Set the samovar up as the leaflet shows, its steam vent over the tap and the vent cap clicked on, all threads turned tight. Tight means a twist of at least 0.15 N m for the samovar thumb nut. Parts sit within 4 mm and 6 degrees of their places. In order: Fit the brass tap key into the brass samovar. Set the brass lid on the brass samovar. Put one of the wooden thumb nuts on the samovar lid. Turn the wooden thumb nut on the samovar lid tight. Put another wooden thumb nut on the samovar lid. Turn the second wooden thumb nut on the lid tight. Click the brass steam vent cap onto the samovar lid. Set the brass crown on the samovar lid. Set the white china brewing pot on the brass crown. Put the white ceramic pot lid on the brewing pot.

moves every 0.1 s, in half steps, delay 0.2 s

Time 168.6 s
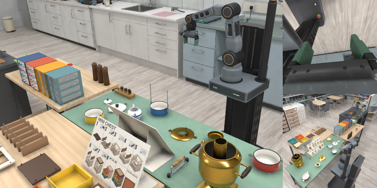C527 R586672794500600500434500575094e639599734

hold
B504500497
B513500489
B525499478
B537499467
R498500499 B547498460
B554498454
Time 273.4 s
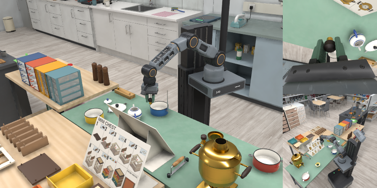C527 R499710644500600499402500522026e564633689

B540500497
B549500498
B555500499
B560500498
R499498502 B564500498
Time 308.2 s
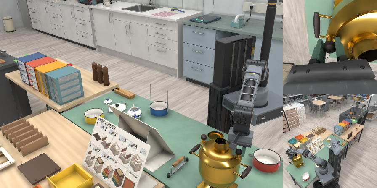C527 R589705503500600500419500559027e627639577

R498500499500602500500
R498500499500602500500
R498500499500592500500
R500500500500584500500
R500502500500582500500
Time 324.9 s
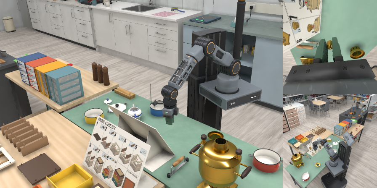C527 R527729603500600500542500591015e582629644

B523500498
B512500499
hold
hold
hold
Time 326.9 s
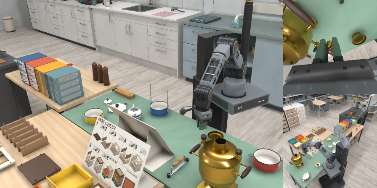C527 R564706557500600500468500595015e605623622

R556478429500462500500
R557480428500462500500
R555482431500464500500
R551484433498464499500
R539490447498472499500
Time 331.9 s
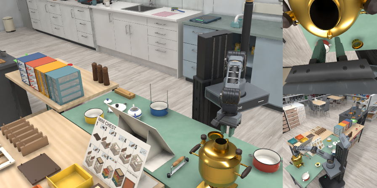C527 R584693529500600500425500566026e613637608

hold
hold
hold
B499500499
B492500496
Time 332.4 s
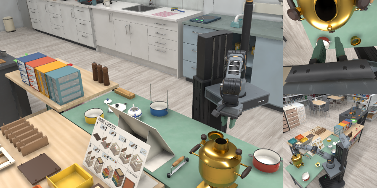C527 R584685529500600500425500566026e613636608

B478500491
B464500486
R498496506 B453501481
B446501478
R499500502 B444501478
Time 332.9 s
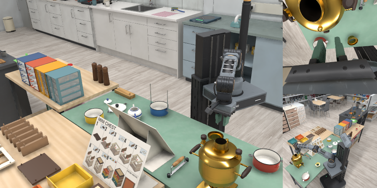C527 R574685541500600500427500568026e604636622

B448501480
B455501481
R502500497 B466500487
B480500494
hold
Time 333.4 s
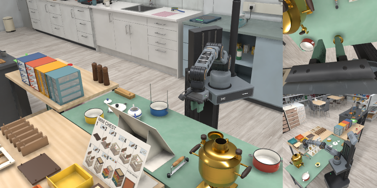C527 R552685572500600500433500574026e590636648

hold
hold
hold
hold
hold
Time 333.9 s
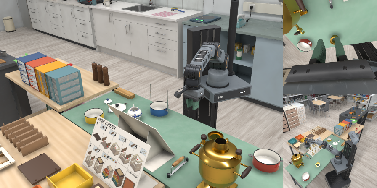C527 R551685575500600500433500574026e589636650

R510512510500500500487
R522526520
R540544534500498500500
R551560548500496500500
R555568553500496500500
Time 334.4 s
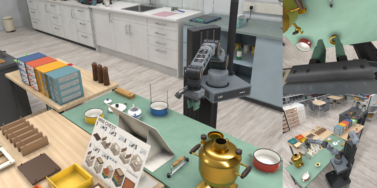C527 R554689578500600500433500574026e592629654

R556572555
R556576552500498500500
R556576552500496500500
R554576551
R553578552501496498500
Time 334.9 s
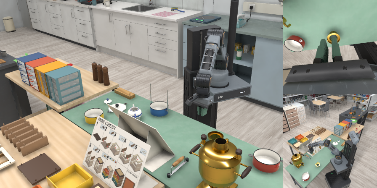C527 R570709592500600500431500572013e599619661

R551578551
R551580548500496500500
R551580548
R551582548500498500500
R548582546500496500500
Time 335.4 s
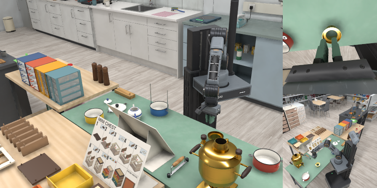C527 R585732606500600500428500570013e603620659

R545578543
R535558533500498500500
R523538523
R511518511
hold
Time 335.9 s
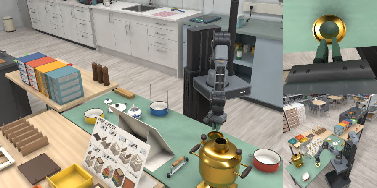C527 R597751617500600500427500568013e606626652

hold
hold
hold
R490518490
R484536482500498500500
R486542486
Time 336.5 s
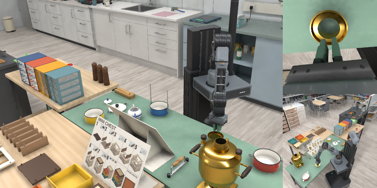C527 R597754617500600500427500568013e605628651

R492538494
R497534498
R498532499
R500518500
hold
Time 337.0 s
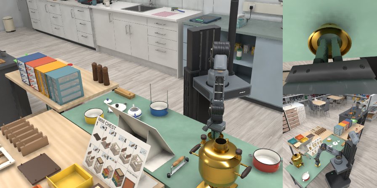C527 R594764614500600500426500567013e603637645

hold
R500500500
R500500500501500498518
hold
hold
hold
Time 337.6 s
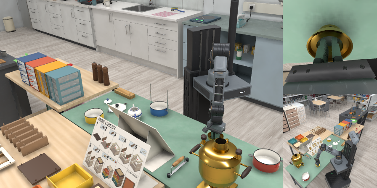C527 R594765615500600500426500567013e602637645

hold
hold
hold
hold
R500486500
R500466500
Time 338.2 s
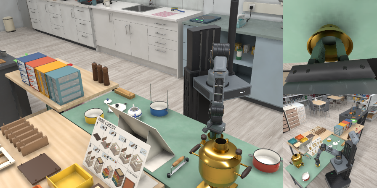C527 R594765615500600500426500567029e602637645

R500444500
R500436500
R501456498
hold
R498500499
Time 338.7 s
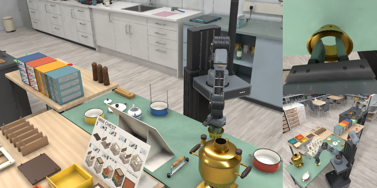C527 R595753615500600500426500567029e604628651

hold
hold
hold
R500488500
R500472500
R500450500
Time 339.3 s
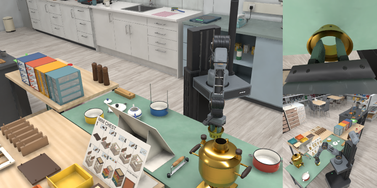C527 R594752615500600501426500567029e604627651

R501434498
R500426500
R500428500
R500446500
R500468500
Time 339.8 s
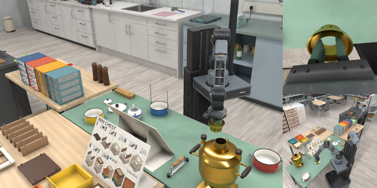C527 R594736614500600500426500567029e607616662

R500486500
hold
hold
hold
hold
B501500498
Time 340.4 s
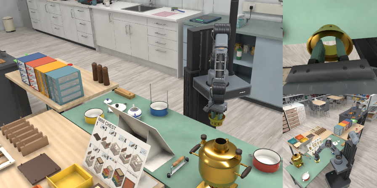C527 R594730615500600500426500567029e607614665

B503500496
B505500493
B506500491
B507500489
B508500488
B509500487
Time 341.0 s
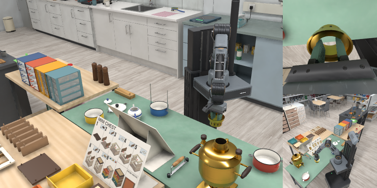C527 R593730613500600500428500569029e607614662

B510500487
B510500486
B510500486
B510500486
B509500487
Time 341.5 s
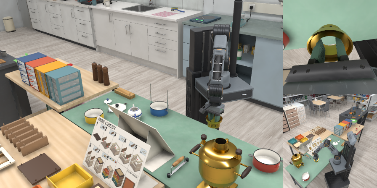C527 R588730609500600500431500573029e605614657

B508500487
R500498500 B508500488
B507500490
B505500493
B504500495
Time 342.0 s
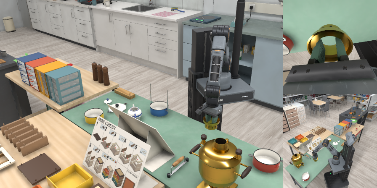C527 R584730606500600500435500576029e603614654

B503500496
hold
B501500499
B502500497
B504500494
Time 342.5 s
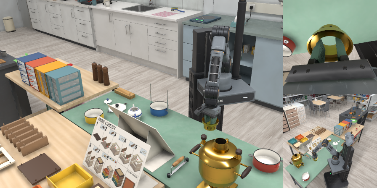C527 R583730605500600500436500577029e602614652

B505500492
B506500490
B508500489
B509500487
B510500486
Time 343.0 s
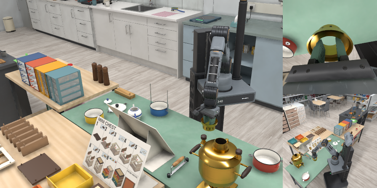C527 R580730603500600500438500579029e601614650

B510500486
B510500486
B510500486
B509500486
B509500487
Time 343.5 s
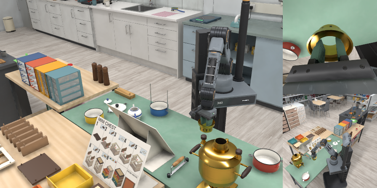C527 R575730600501600500443500582030e599614645

B508500488
B507500490
B506500492
B504500494
B503500496
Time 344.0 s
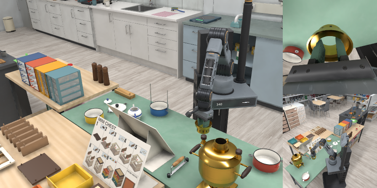C527 R571730597501600500446500584030e596614642

hold
B501500499
B502500498
B503500495
B505500492
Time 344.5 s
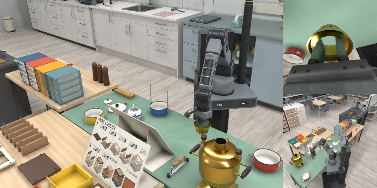C527 R570730597501600500447500585030e596614641

B506500490
B507500489
B508500488
B510500487
B510500486
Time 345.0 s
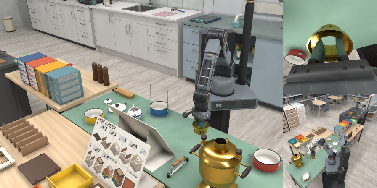C527 R566730595501600500450500587030e594614639

B510500486
B510500486
B510500486
B509500487
B508500488
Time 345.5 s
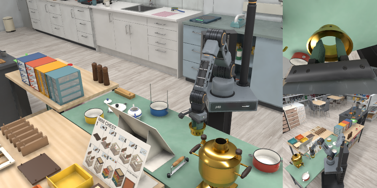C527 R561730593501600500455500589030e591614634

B507500490
B506500491
B505500493
B503500495
hold
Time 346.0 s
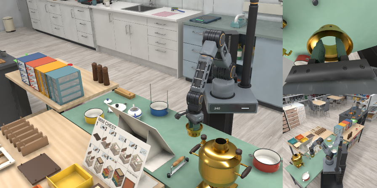C527 R557730591501600500459500591030e588614632

B501500499
B502500498
B504500495
B505500492
B507500490
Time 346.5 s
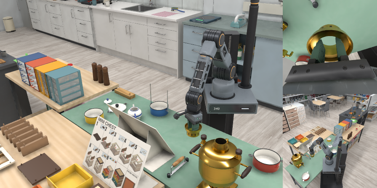C527 R556730591501600500460500591030e588614631

B508500488
B509500487
B510500486
B510500486
B509500486
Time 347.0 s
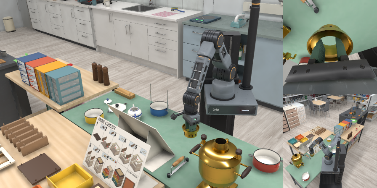C527 R551730589501600500464500593030e585614628

B509500487
B508500488
B507500489
B506500492
B505500494
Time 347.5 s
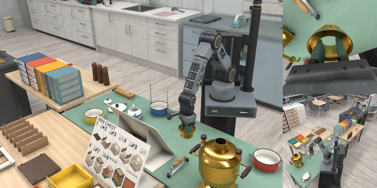C527 R546730588501600500468500595030e581614625

hold
hold
hold
hold
R508488493 B500500500
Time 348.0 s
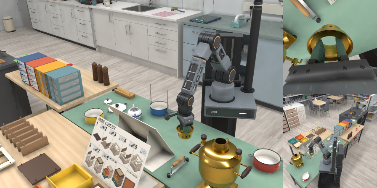C527 R544730587501600500470500595030e580614624

R517472485500498500500
R531450471500496500500
R541432461500494500500
R546424455500494500500
R547424450500494500500
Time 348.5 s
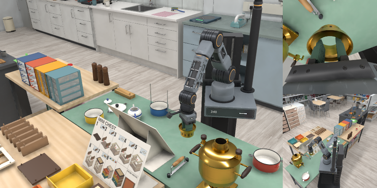C527 R549722583500600500468500595029e588610626

R547426448500494500500
R546428445500494500500
R544432441500492500500
R541434435498492499500
R540438430500494497500
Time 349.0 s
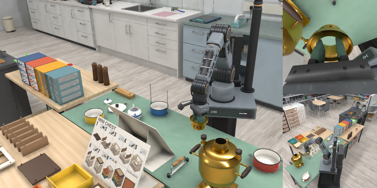C527 R562701568500600500462500593029e598606629

R538444426500494500500
R535454418500494500500
R531462412500494500500
R524474409500494500500
R517484404498494499500
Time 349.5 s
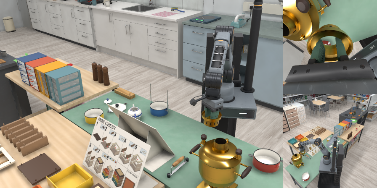C527 R572686547500600500456500590029e600610620

R510498403498494499500
R504506408500494500500
R499510430
R498510455497496500500
R498504480497498500500
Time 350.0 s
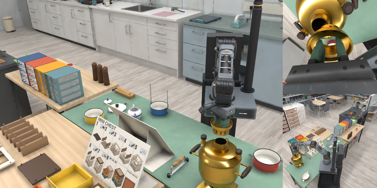C527 R575684522500600501451499587029e597626600

hold
hold
R500500500
hold
R497506500
R495518503
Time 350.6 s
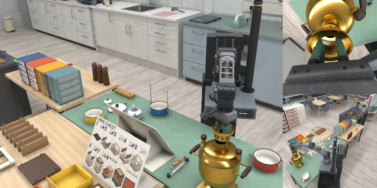C527 R575685517500600500451500587029e597629598

R495526503
R496526502
R497524500
R499524502
R499522502
